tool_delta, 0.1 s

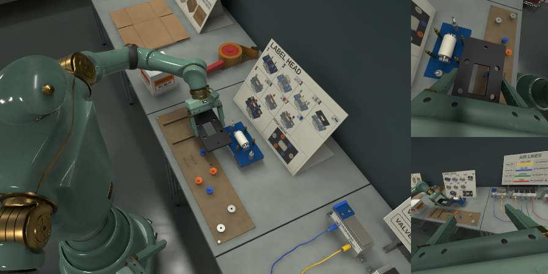R -51 738 211, 66 41 63, 71 -6 -71, 110. L 12 1031 780, 23 83 -50, -91 0 -42, 94. Base. Camera 2000, 0 81 58, 100 0 0

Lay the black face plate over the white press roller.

R500500500500500500500 L542469517501501500490 B500500500
